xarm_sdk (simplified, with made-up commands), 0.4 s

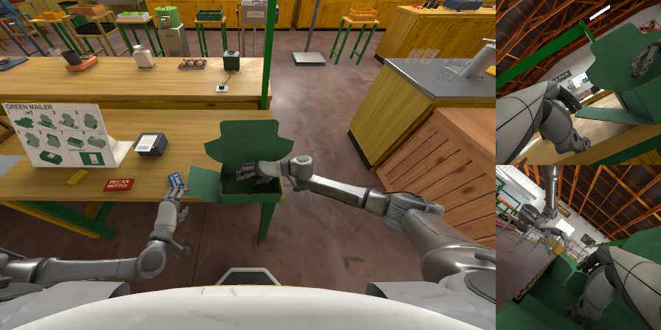R 516 -1 862, 1 66 -75, -3 75 66, 83, tips 11 6 134, 24 104 137, 7 105 135, -12 105 131. L 420 239 876, 73 -11 -68, -68 -7 -73, 58, tips 13 -14 134, 25 -88 136, 7 -88 136, -11 -89 132. Base. Head 0 52. Camera 130 1 1462, 62 0 -78, 0 -100 0
right.set_servo_cartesian([516.5, -1.3, 862.1, 138.4, 1.4, -179.3])
right.set_gripper_position(679)
right.move_thumb(11.2, 5.7, 134.3)
right.move_index(24.3, 104.0, 137.3)
right.move_middle(6.9, 105.5, 135.2)
right.move_ring(-11.7, 105.3, 130.9)
left.set_servo_cartesian([420.2, 239.5, 875.7, -133.0, -7.1, -91.9])
left.set_gripper_position(472)
left.move_thumb(12.6, -14.5, 134.2)
left.move_index(24.7, -88.3, 136.0)
left.move_middle(6.7, -88.2, 135.7)
left.move_ring(-11.5, -88.6, 131.6)
base.move(0.0, 0.0, 0.0)
head.move(0.0, 51.5)

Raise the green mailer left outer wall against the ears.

right.set_servo_cartesian([518.9, -9.9, 856.5, 146.7, 0.8, -179.9])
right.set_gripper_position(505)
right.move_thumb(12.2, 13.7, 134.3)
right.move_index(25.0, 93.1, 135.3)
right.move_middle(6.8, 88.3, 135.1)
right.move_ring(-11.7, 87.5, 130.9)
left.set_servo_cartesian([379.7, 230.9, 850.2, -128.1, -21.5, -87.5])
left.set_gripper_position(566)
left.move_thumb(12.1, -8.4, 134.1)
left.move_index(24.6, -93.8, 135.5)
left.move_middle(6.7, -93.8, 135.2)
left.move_ring(-11.4, -94.5, 131.5)
base.move(0.0, -0.1, 0.0)
head.move(0.1, 51.5)
